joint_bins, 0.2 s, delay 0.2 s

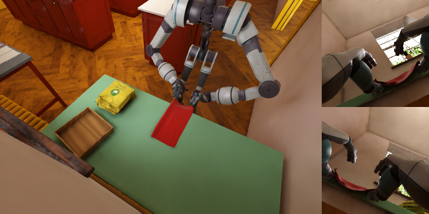R joints 24 33 -63 109 -114 -61 121, 514 13 36, 96 24 -13, 13 3 99, 72, tips 21 12 153, 30 104 154, 6 104 155. L joints 64 52 -114 112 -94 -95 127, 513 149 36, 96 -23 -13, -13 3 -99, 72, tips 21 -12 153, 30 -104 154, 6 -105 155. Torso joints 489. Base. Camera 1228 254 974, -51 -26 -82, -49 87 2

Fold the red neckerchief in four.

128 128 128 128 129 129 127 131 128 129 128 128 126 128 128 127 128 128 128 128 129 129 129 127 133 128 126 128 128 129 128 128 129 128 128 128 128 128
